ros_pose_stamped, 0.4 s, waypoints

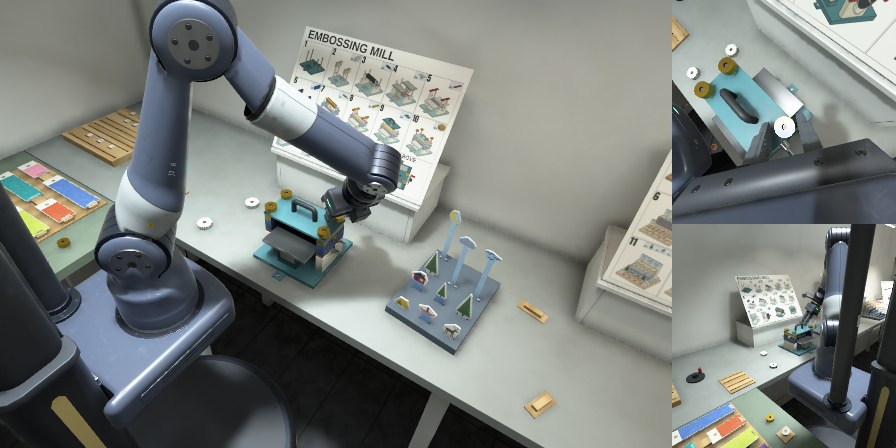R 394 -194 121, 26 46 -85, 87 -49 0, 37. Base. Camera -202 -535 702, 65 38 -66, 54 -84 5
pose: {position: {x: 0.3938, y: -0.1937, z: 0.1209}, orientation: {x: -0.829, y: -0.486, z: -0.239, w: 0.140}}
gripper: {position: 0.0366}
base: {forward: 0.0000, left: 0.0000, turn_left: 0.000}

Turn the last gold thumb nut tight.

pose: {position: {x: 0.3936, y: -0.1927, z: 0.1202}, orientation: {x: -0.849, y: -0.498, z: -0.151, w: 0.088}}
base: {forward: 0.0000, left: 0.0002, turn_left: 0.000}
